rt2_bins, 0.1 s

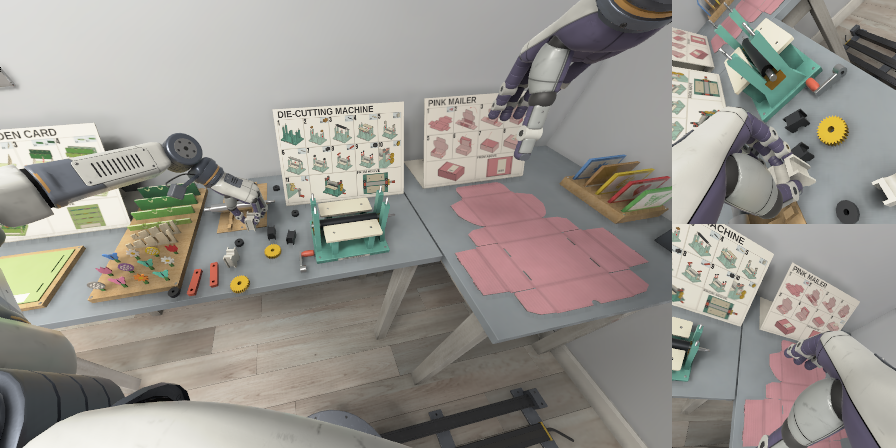R 481 -137 405, 0 0 -100, 100 0 0, 96, tips 15 -12 123, 21 106 124, 4 106 125, -13 107 122, -28 104 102. L 518 352 83, 0 0 -100, -30 96 0, 16, tips 15 -30 124, 20 -60 126, 3 -61 125, -13 -53 121, -28 -55 109. Base. Camera 128 19 543, 67 16 -72, 23 -97 0

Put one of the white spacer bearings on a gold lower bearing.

0 128 128 128 128 128 128 0 128 128 128 128 128 128 128 128 128 128 128 128 128 128 128 130 122 148 128 128 129 253 128 128 128 128 128 128 128 128 128 128 128 128 128 128 128 128 128 128
